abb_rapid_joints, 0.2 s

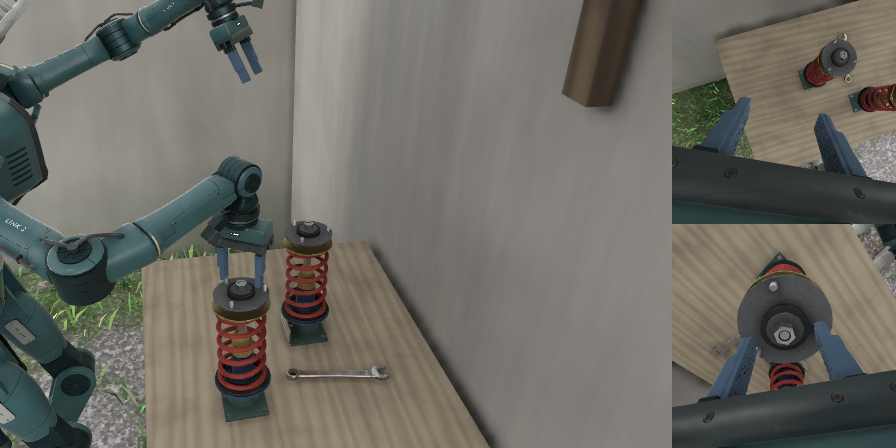R joints 79 48 -68 84 -98 103 154, 522 -300 313, 0 1 -100, -86 51 0, 59. L joints 111 24 -73 61 -90 94 10, 609 136 571, 40 -23 -89, -50 -87 0, 65. Torso joints 436. Base. Camera 393 -1302 1005, 26 83 -49, 96 -26 6
T_ROB_R: MoveAbsJ [78.9,48.3,-67.6,84.5,-98.4,102.8,154.3], vmax, fine, tool0;
T_ROB_R: g_MoveTo 59.5;
T_ROB_L: MoveAbsJ [110.5,24.0,-72.6,61.0,-90.2,94.2,10.0], vmax, fine, tool0;
T_ROB_L: g_MoveTo 65.5;
Set_torso [435.6];
Set_base [0.0,0.0,0.0];

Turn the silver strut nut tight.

T_ROB_R: MoveAbsJ [81.1,49.0,-66.6,86.6,-97.6,105.4,155.3], vmax, fine, tool0;
T_ROB_R: g_MoveTo 99.5;
T_ROB_L: MoveAbsJ [110.6,24.0,-72.6,61.1,-90.2,94.2,10.1], vmax, fine, tool0;
Set_base [0.0,-0.1,0.0];
